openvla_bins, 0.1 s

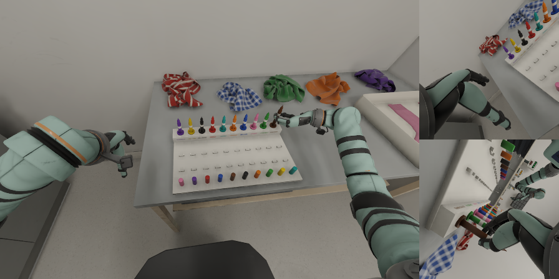R 275 -96 636, -50 -44 74, -85 40 -34, 9, tips 13 26 105, 19 49 105, 6 48 105. L -217 45 420, -2 62 78, 13 78 -61, 81, tips 13 10 103, 18 -89 104, 3 -90 105. Base. Camera 539, 2 -62 -79

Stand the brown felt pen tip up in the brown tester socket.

128 129 129 128 128 128 0 128 128 128 128 128 128 128 128 128 128 128 128 128 128 128 255 128 128 128 128 128 128 128 128 128 128 128 128
